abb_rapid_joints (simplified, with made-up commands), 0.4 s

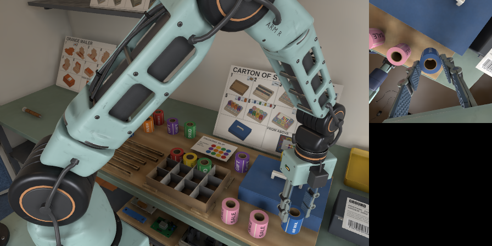R joints 50 38 17 105 -17 39 -70, 420 -296 108, 0 -1 -100, 73 -68 1, 47. Torso joints 381. Base. Camera -111 -341 664, 69 49 -53, 57 -82 -3
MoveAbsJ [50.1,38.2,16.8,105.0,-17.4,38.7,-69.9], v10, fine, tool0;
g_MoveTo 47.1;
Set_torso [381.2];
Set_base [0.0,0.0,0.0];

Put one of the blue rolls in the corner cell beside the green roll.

MoveAbsJ [47.6,29.8,21.0,106.9,-14.9,45.8,-65.5], v300, fine, tool0;
g_MoveTo 35.1;
Set_base [0.0,-0.2,0.0];
